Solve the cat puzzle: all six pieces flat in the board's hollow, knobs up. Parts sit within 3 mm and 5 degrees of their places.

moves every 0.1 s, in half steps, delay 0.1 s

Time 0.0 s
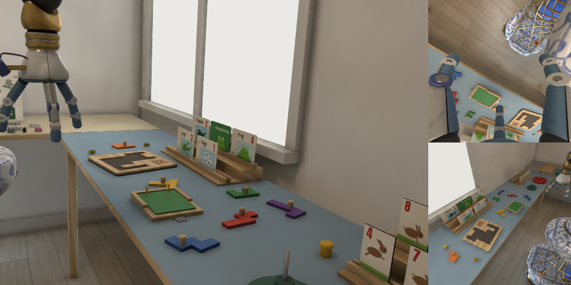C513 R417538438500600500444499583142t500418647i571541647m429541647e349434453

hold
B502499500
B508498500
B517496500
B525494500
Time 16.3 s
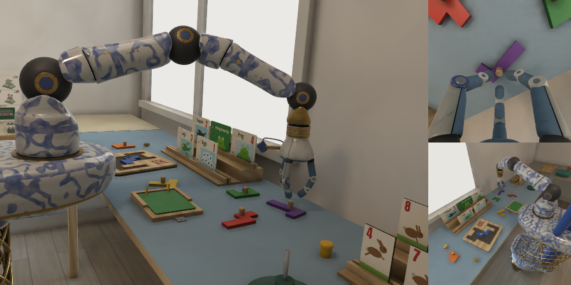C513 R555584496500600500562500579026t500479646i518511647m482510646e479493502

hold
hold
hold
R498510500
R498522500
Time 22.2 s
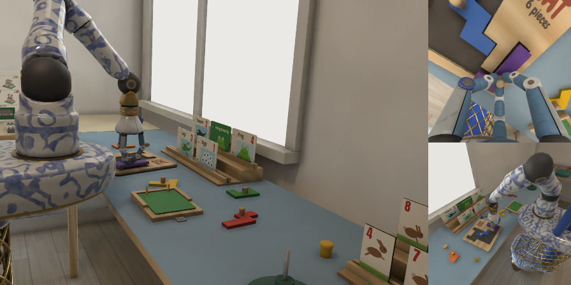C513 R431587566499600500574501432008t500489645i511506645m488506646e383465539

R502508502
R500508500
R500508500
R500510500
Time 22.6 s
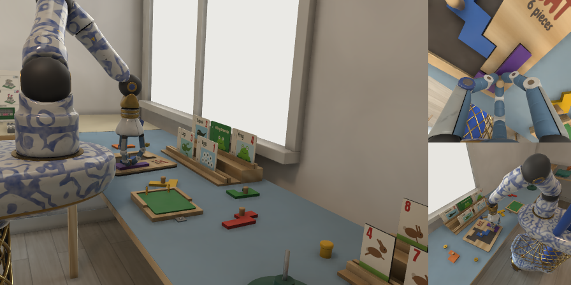C513 R431589567499600501574501432008t500489645i511506645m488506646e383466540

R500510498
R500506498
hold
hold
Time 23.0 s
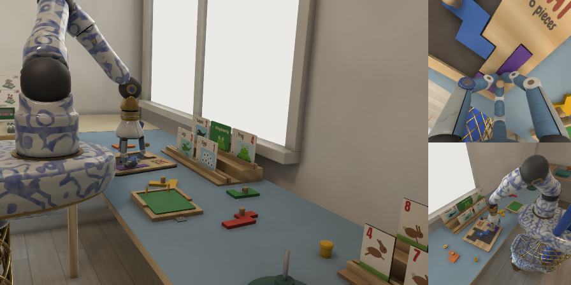C513 R431590567499600501574501432010t500488646i512506646m488507646e384467541

Rt500505498i493497497m509497496
R500500500t500499500i499500500m501500500
R500498500i501500500m499500500
R500498500t500499500i501501500m499501500
R500498500t500498499i501501499m499501499
R500496500t500497499i502501499m498501499
Rt500493500i505504500m494503500
Rt500494501m495503501
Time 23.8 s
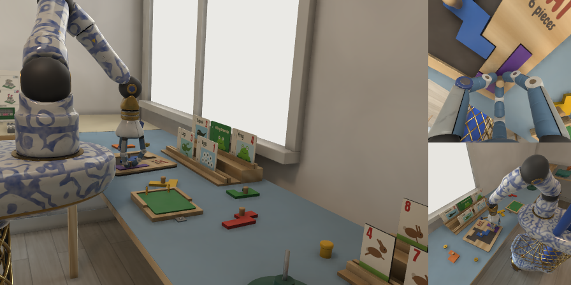C513 R431590567499600501574501432016t500485645i514507645m485508645e384467541

R500498500t500495501m497502501
R500494500i502501501
R500486498
R502476496
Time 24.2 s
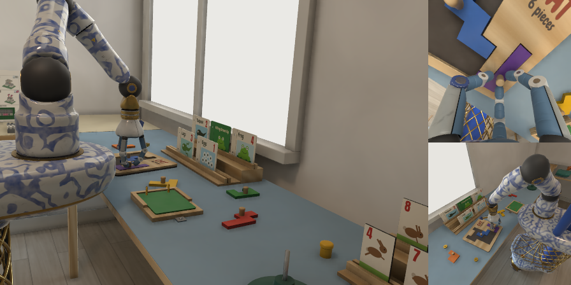C513 R431589567499600501574502432026t500479646i518510646m481510646e384466540

R513462487500502500500
R528452472500504500500
R551452449500504500500e521468475
R570460428498504500500
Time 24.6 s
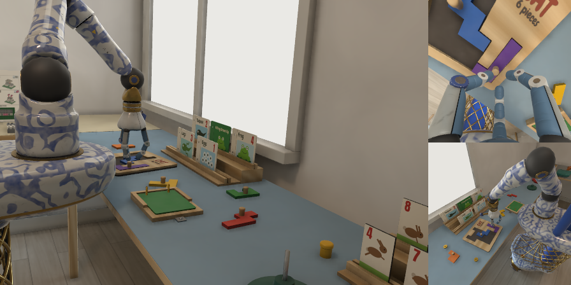C513 R434581564499600501573502431027t500479646i519511647m481510646e385461536

R581476417498506500500
R585490413498508500500
R587496413498506498500e566494498
R587498411498506498500e570500500
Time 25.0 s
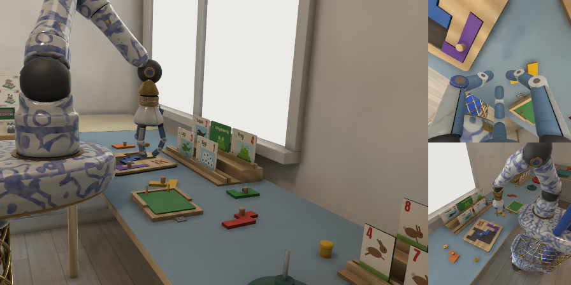C513 R451575547498600501570502428027t500479646i519511647m481510646e397455532

R585500411498506500500e574504500
R585500413498506500500e578508499
R585500413498508498500e578510495
R585500411498508498500e581514491
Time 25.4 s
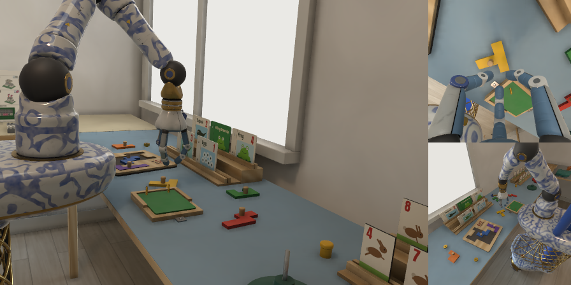C513 R471575528498600501566502425027t500479646i519511647m481510646e414456532

R585498411498506498500e583518487
R585498413498506498500e581522483
R585500413500506498500e583526479
R585502413500506498500
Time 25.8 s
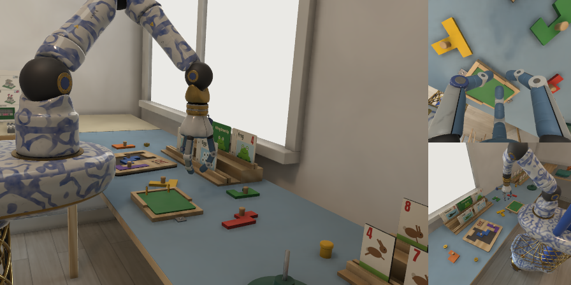C513 R490575509499600500562501422027t500479646i519511647m481510646e433460529

R583506413498506498500
R583514415498506498500
R579524421500506500500
R568532432500506498500e570552466
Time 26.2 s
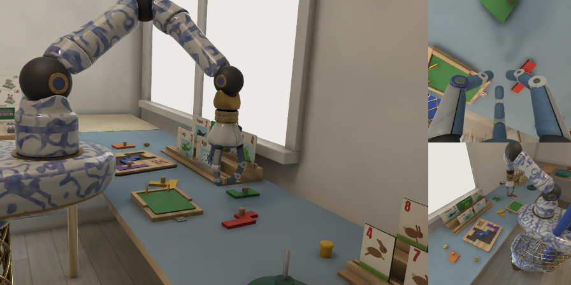C513 R510577490499600500558501419027t500479646i519511647m481510646e452468522

R545530455
R521524479
R508514492
R502506500
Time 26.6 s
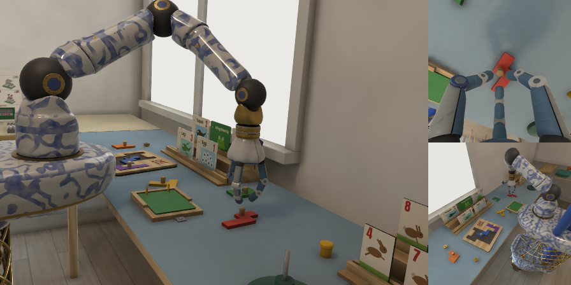C513 R520583479500600501556501417027t500479646i519511647m481510646e464476516

hold
hold
R500500500
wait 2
R498512500
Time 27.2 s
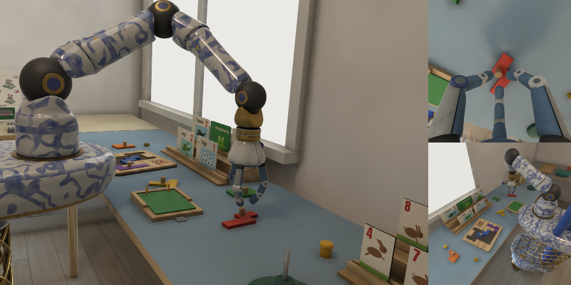C513 R521584479500600500556500417027t500479646i519511647m481510646e464477516

R496524498
R496528498
R496526500
R498518500
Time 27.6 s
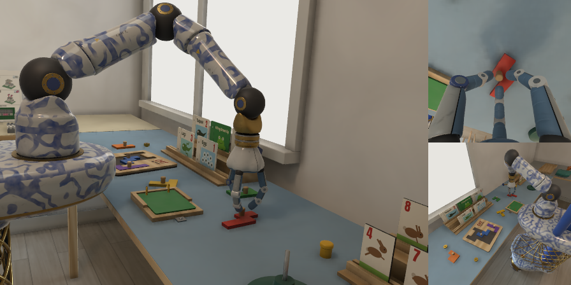C513 R520589479500600500556500417027t500479646i519511647m481510646e465479516

R500508500
hold
R500500500
hold
R500500500
Rt500502500i497499500m502499500
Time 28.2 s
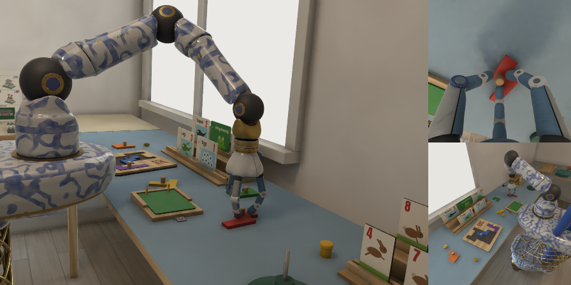C513 R520591479500600500556500417027t500479646i519511647m481510646e466480516

Rt500504500i496498500m504498500
Ri495497500
Rt500504500i495497500m504498500
Rt500504501i495497500m504498501
Rt500504500i495497499m504498500
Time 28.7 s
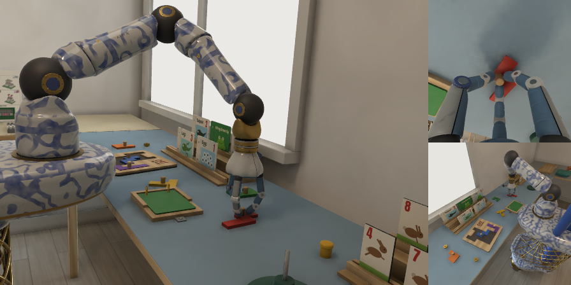C513 R520591479500600500556500417017t500483646i514508647m485508646e466480516

Rt500505500i495497500m505498500
Rt500502499i497498498m504498498
Rt500507497i491495495m509495495
Rt500511494i485491490m515491490
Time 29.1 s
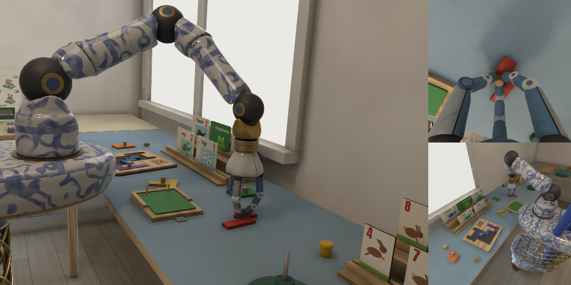C513 R520591479500600500556500417011t500486647i511506648m487507647e466480516

R500498500t500513493i484491490m516490490
R500488500
R498474504500498500500
R487458517500488500500t500511494
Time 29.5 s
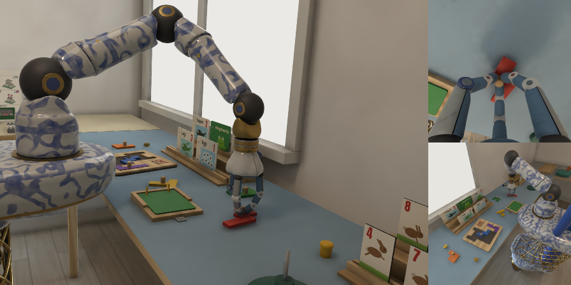C513 R520590479500600500556500417008t500488646i510505646m489506646e466479516

R474448535500474500500
R454444561500456502500e436444526
R441446585500440502500e420438529
R432460596500432502500e416440523
